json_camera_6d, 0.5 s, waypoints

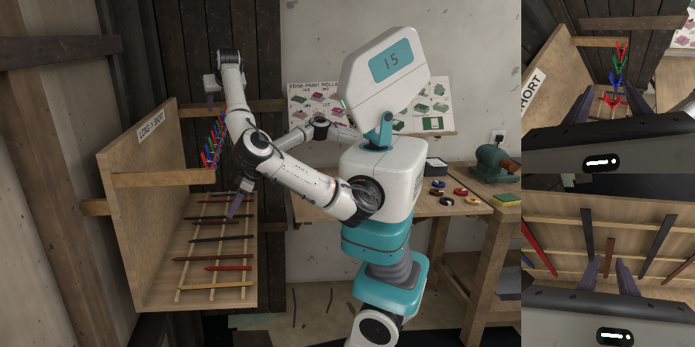R -115 150 1291, -46 82 35, -7 36 -93, 34. L -141 -239 1178, -19 31 93, 96 -15 25, 64. Base. Camera 1658, -5 -92 -39
{"right": {"position": [-0.115, 0.150, 1.291], "rotation": [0.887, 0.448, 0.113, -0.066, 0.364, -0.929], "gripper": 0.034}, "left": {"position": [-0.141, -0.239, 1.178], "rotation": [-0.219, -0.937, 0.271, 0.957, -0.152, 0.248], "gripper": 0.064}, "base": [0.000, 0.000, 0.000]}

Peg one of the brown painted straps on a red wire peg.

{"right": {"position": [-0.129, 0.182, 1.303], "rotation": [0.888, 0.434, 0.156, -0.031, 0.394, -0.919], "gripper": 0.034}, "left": {"position": [-0.139, -0.218, 1.186], "rotation": [-0.265, -0.887, 0.378, 0.947, -0.165, 0.277], "gripper": 0.064}, "base": [0.000, 0.000, 0.000]}
